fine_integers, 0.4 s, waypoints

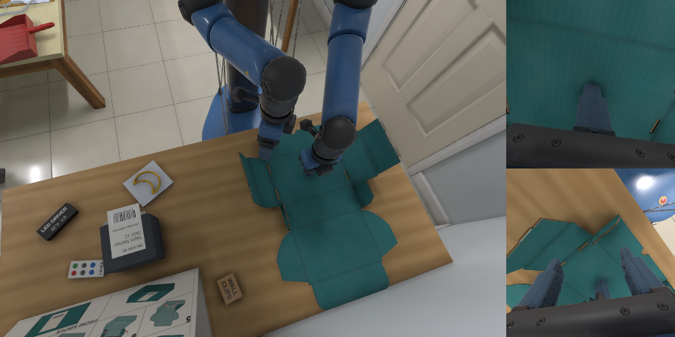R 455 -111 137, 1 0 -100, -85 53 -1, 78. L 528 11 15, 1 0 -100, 2 100 0, 0. Base. Camera 712 -263 699, -32 15 -93, 29 95 6
45537,-11076,13731,-15192,27465,-85,7848,52826,1054,1479,261,31315,-23,0,0,0,0

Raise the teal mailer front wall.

43692,-11057,11598,-19113,24898,29,8948,52367,1305,-33,272,31443,65,0,-1,-16,0
